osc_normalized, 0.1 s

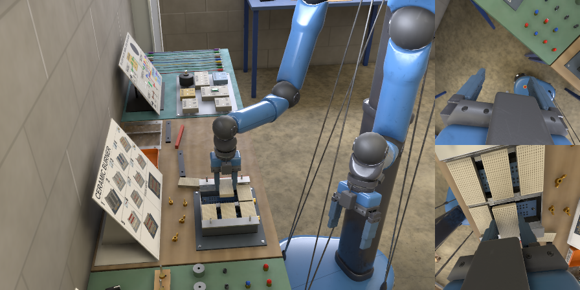R 491 -22 923, 0 0 -100, 95 -32 0, 45. L 349 416 1050, 23 18 -96, 18 -97 -14, 94. Base. Camera 932 1017 1841, -31 -77 -56, -92 38 -2

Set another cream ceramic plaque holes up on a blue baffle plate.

[0.000, 0.000, 0.000, 0.000, 0.000, 0.000, 0.25, 0.000, 0.000, 0.000, 0.000, 0.000, 0.000, -1.00, 0.000, 0.000, 0.000]
